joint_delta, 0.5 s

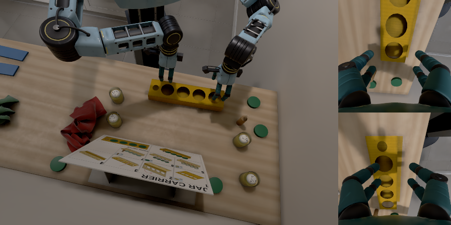R joints 81 21 -95 114 -101 86 119, 341 -2 989, 0 0 -100, -91 42 0, 56, tips 19 -36 131, 19 36 131, -19 36 131, -19 -37 131. L joints 51 41 -54 104 63 -103 31, 464 181 989, 0 0 -100, -94 34 0, 80, tips 19 48 131, 19 -48 131, -19 -49 131, -19 49 131. Torso joints 793. Base. Camera 780 -145 1648, -36 14 -92, 27 96 4

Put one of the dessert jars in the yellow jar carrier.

R500500500499500500500501t500500500i500500500m500500500r500501500 L511574561335514538433477t500491500i500511500m500510500r500489500 B500500500
